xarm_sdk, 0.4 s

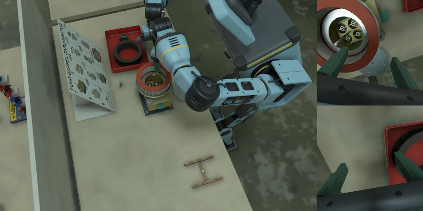R 417 -236 128, -1 2 -100, 100 1 -1, 90. L 445 -49 225, 1 0 -100, -58 -82 0, 81. Base. Camera 664 686 1236, -13 -46 -88, -96 28 -1
right.set_servo_cartesian([416.8, -236.1, 127.9, -179.6, -1.2, 90.4])
right.set_gripper_position(696)
left.set_servo_cartesian([444.6, -49.0, 225.2, -179.8, -0.8, -35.3])
left.set_gripper_position(627)
base.move(0.0, 0.0, 0.0)

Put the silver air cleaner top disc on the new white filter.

right.set_servo_cartesian([365.0, -170.2, 87.7, -179.5, -2.9, 90.4])
left.set_servo_cartesian([381.1, 10.6, 222.7, -180.1, -2.4, -60.7])
left.set_gripper_position(698)
base.move(0.0, 0.2, 0.0)
